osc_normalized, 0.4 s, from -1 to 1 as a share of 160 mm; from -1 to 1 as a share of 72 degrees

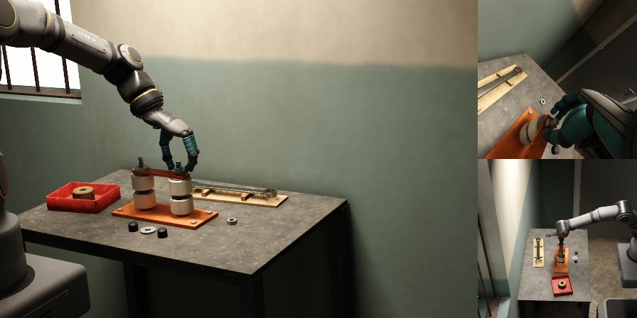R 505 -45 907, 1 0 -100, -6 -100 0, 25, tips 12 20 104, 20 59 105, 5 58 105. Base. Camera -609 -860 1319, 82 50 -28, 51 -86 -6

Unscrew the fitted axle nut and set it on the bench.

[-0.003, 0.006, -0.005, 0.005, 0.002, -0.566, 0.37, 0.000, 0.000, 0.000, 0.000, 0.000, 0.000, 0.000, 0.000, 0.000, 0.000, 0.000, 0.000]
